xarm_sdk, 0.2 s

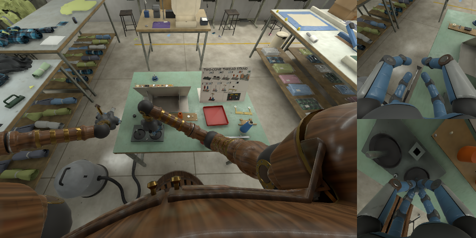R 508 85 82, -1 0 -100, -21 -98 0, 12, tips 0 -16 179, 17 0 180, 0 15 180, -15 0 180. L 660 381 137, 76 19 -62, 60 -58 55, 44, tips 0 32 179, 32 0 179, 0 -32 179, -32 0 179. Base. Head -11 58. Camera 103 -10 870, 51 -11 -85, -20 -98 0
right.set_servo_cartesian([507.7, 85.2, 81.6, -179.8, 0.4, -12.2])
right.set_gripper_position(50)
right.move_thumb(0.0, -16.2, 179.3)
right.move_index(16.7, -0.1, 180.1)
right.move_middle(0.3, 15.1, 179.7)
right.move_ring(-14.6, 0.2, 179.5)
left.set_servo_cartesian([660.4, 381.3, 137.1, 138.3, -33.6, 72.3])
left.set_gripper_position(193)
left.move_thumb(0.0, 32.1, 179.4)
left.move_index(31.6, 0.5, 179.2)
left.move_middle(-0.2, -31.9, 178.9)
left.move_ring(-32.4, 0.1, 178.7)
base.move(0.0, 0.0, 0.0)
head.move(-11.4, 58.5)

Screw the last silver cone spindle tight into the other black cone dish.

right.set_servo_cartesian([507.6, 86.3, 81.9, -179.9, 0.5, 3.0])
right.set_gripper_position(67)
right.move_thumb(0.0, -18.6, 178.3)
right.move_index(19.1, 0.0, 179.0)
right.move_middle(0.3, 18.1, 178.7)
right.move_ring(-17.6, 0.2, 178.5)
left.set_servo_cartesian([660.5, 381.3, 137.1, 138.3, -33.6, 72.3])
left.move_thumb(0.0, 32.2, 179.4)
left.move_index(31.7, 0.5, 179.1)
left.move_middle(0.1, -32.0, 179.2)
left.move_ring(-32.4, 0.1, 179.0)
base.move(0.0, 0.1, 0.0)
head.move(-11.5, 58.5)
